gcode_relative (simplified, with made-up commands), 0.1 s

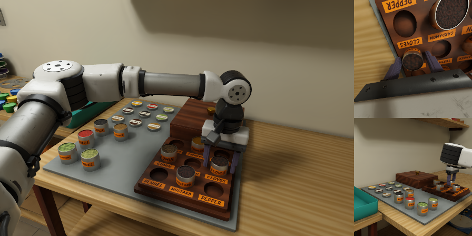R 706 -210 921, 0 0 -100, 5 100 0, 62. Base. Camera 242 -204 1302, 85 22 -48, 28 -96 5

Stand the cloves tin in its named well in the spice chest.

G91 G1 X0.0 Y0.0 Z0.0 A0.0 B0.0 C0.0 S65.5
